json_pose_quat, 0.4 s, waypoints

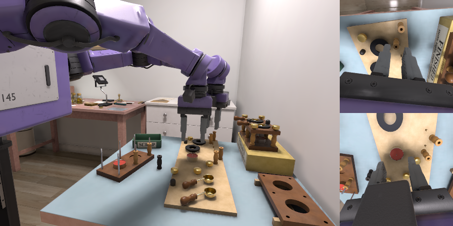R 544 106 84, 0 0 -100, 100 -3 0, 46. L 619 261 82, 0 0 -100, 93 -37 0, 25. Base. Camera 522 -430 263, -9 98 -20, 100 10 2
{"right": {"position": [0.544, 0.106, 0.084], "rotation": [0.001, 0.718, 0.696, -0.001], "gripper": 0.046}, "left": {"position": [0.619, 0.261, 0.082], "rotation": [0.002, -0.828, -0.560, 0.000], "gripper": 0.025}, "base": [0.000, 0.000, 0.000]}

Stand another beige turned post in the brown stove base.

{"left": {"position": [0.618, 0.261, 0.043], "rotation": [0.003, -0.828, -0.560, 0.001]}}
